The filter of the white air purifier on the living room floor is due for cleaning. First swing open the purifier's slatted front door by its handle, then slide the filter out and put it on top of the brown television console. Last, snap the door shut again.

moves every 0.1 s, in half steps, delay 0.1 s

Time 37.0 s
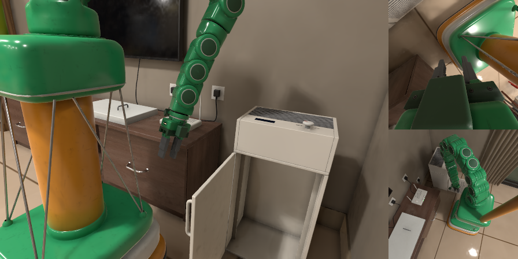C520 R480592426477596483430471435041e523467454

R546516402506474483500
R544512404507476481500e507514403
R543508408506478477500e504510390
R538506411506478477500e500508383
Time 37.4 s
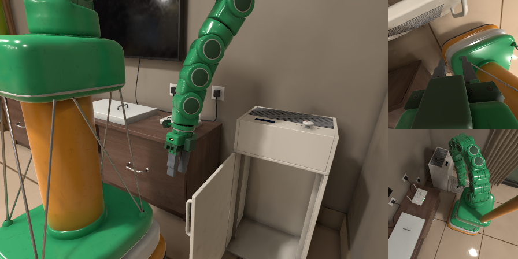C520 R490595405491599486440484422041e526471433

R533504415504478476500e491510395
R531500425504480474500e484510414
R524498442503484478500e483508436
R518498459502490484500e486506457
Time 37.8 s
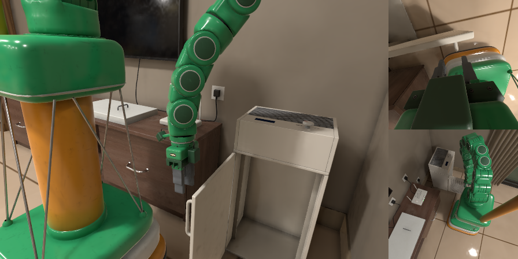C520 R497596387510599491451497413041e524472408

R511500480e492504484
R506500493501498496500e496502499
Re499502504
hold
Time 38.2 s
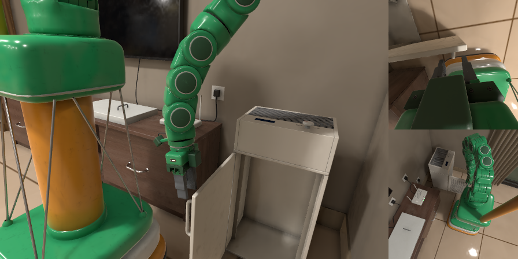C520 R499596383515599493454500411041e522473402

R500502500498500500500
R502510499495500495500
R505522497493502488500
R503532497490502481500
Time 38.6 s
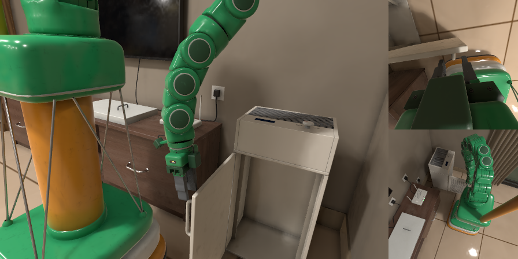C520 R499597383518598490454500411041e522475404

R503540497489502479500
R503542495489502479500
R503542495489500479497
R501542496488500481500
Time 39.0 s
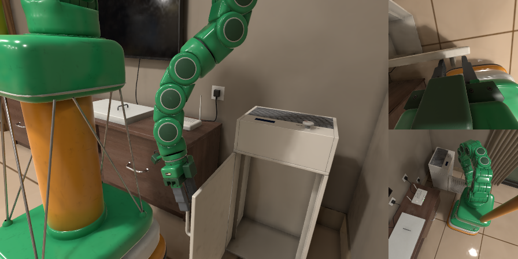C520 R501606382533593482452500412040e518490411

R503542497492500484500
R503540497493500488500
R501534496494500490500
R498520500
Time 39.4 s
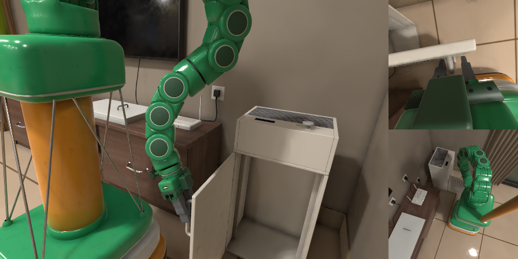C520 R502615381542587476452500412038e514504413

R500504500500500498497
R500500500500500500497
R500500500500500500465
hold
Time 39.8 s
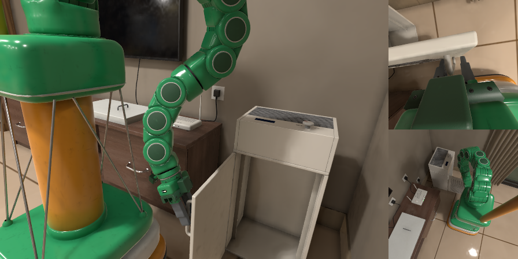C520 R502617381544587476452500412028e513508412

hold
hold
hold
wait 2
R514500491500492500500
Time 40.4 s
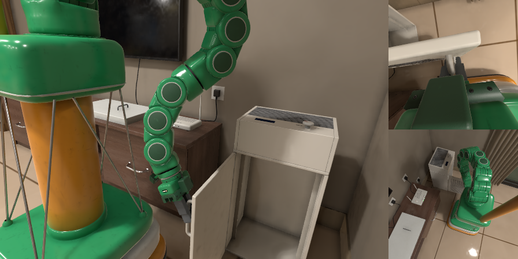C520 R502617382544587476452500412014e513508412

R535500484500484500500
R557502479502478500500e511470422
R570502476502472499500e516468391
R577502478500466498500e516470383
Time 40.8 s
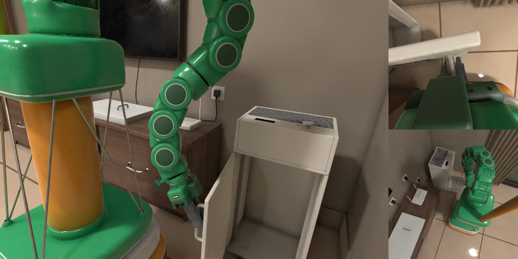C520 R511617377546587483465500406014e515503402

R583502481499464498500e515472395
R588502486500464498500
R586500492500464498500
R587498498499466498500
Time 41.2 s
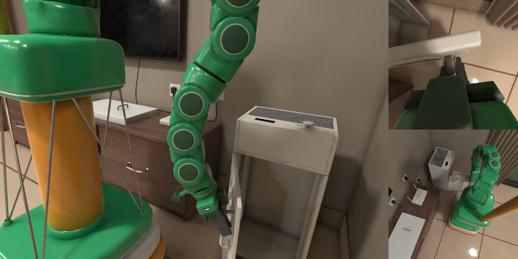C520 R529618371549587496491501400014e517496376

R583498506499466498500
R584498512500464498500
R584496518501464496500
R581496524501464496500
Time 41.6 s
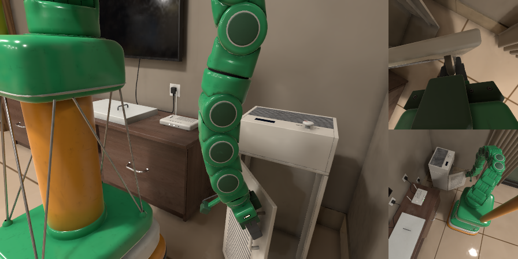C520 R548618371547588509518501402014e519492364

R580496528501464496500
R569494531501468494500
R556494530501474494500
R551494529501476496500
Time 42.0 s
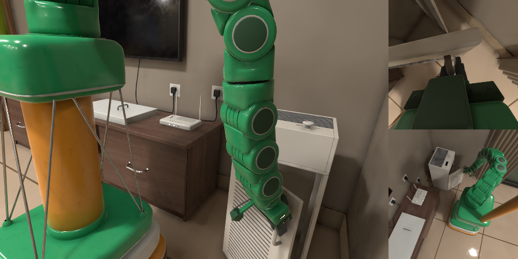C520 R565618376544587521541501409014e521494357

R552496533500474498500
R549496535500474498500e543502519
R549496537498474500500e539504524
R549498543498474500500e542504531
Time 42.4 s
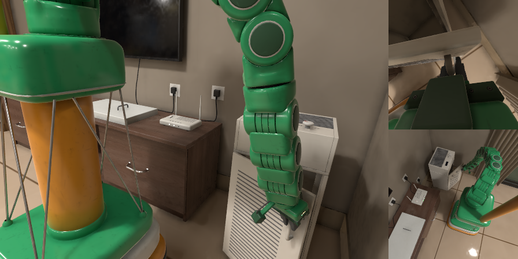C520 R577618382540587530558501418014e529496358

R551498545499474498500e541508535
R549498551500472498500e536512538
R552500556500470498500e535516541
R543500552498472500500e531516542
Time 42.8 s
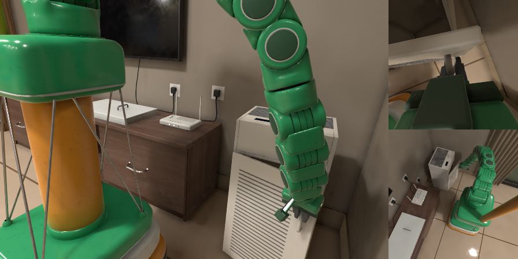C520 R589618391533586537574501433014e539498365

R529500542498480500500e524512537
R521500534500486498500
R516500529500488498500
R514502528500488500500
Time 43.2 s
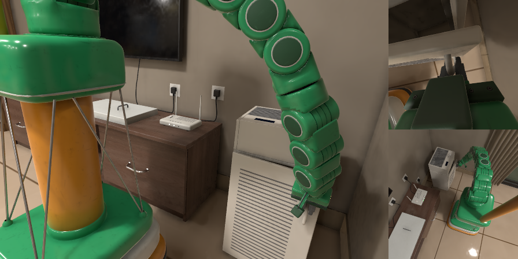C520 R596617399528586542583501444014e544500372

R510502525498490500500
R506502518498494500500
hold
hold
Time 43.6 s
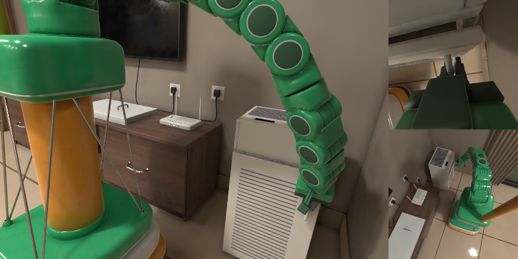C520 R599617403525587543586500450014e547502377

hold
R500500500500500500500
hold
hold
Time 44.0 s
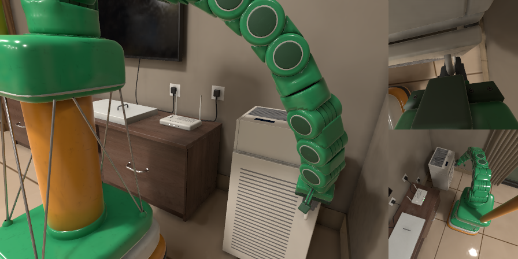C520 R599617404525587543587500450014e547502378

hold
hold
R500500500500500500500
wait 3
R500500500500500500531
hold
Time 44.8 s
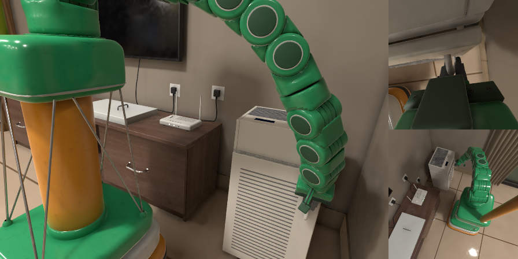C520 R599617404525587543587500450014e547502378

hold
hold
R497496497500500500506
R487484485502500500500
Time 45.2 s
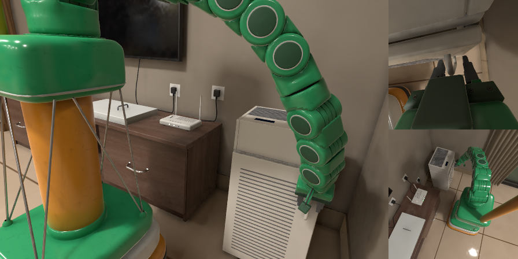C520 R599617404525587543587500450050e547502378

R478468472502500500512
R470450462
R469434458500498500514
R464424460
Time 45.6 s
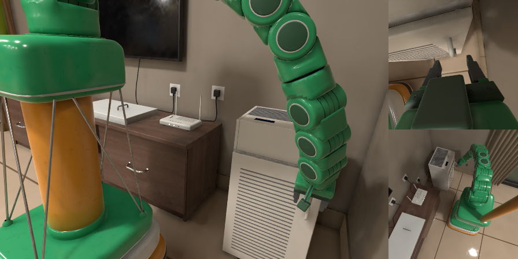C520 R594609396526587543586499450070e546494372

R463418464501498502512
R462424470
R469428474501498502505
R472448481
